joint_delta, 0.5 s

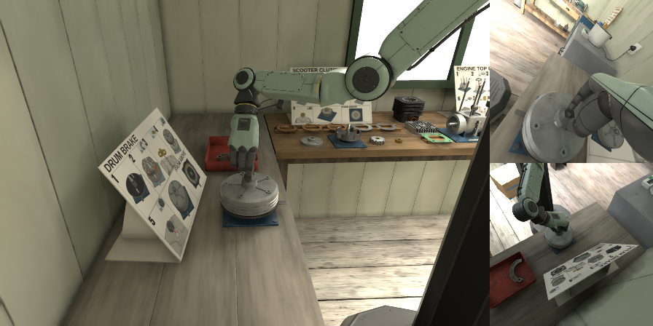R joints 50 31 55 34 -102 -112, 487 -328 133, 0 0 -100, 43 90 0, 9, tips 19 36 148, 21 76 150, 8 53 83, -13 49 74. Torso joints 811. Camera 729 441 575, -25 -85 -45, -96 29 0

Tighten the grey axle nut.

R521400664529600746491t502524492i504476492m500500494r500501495
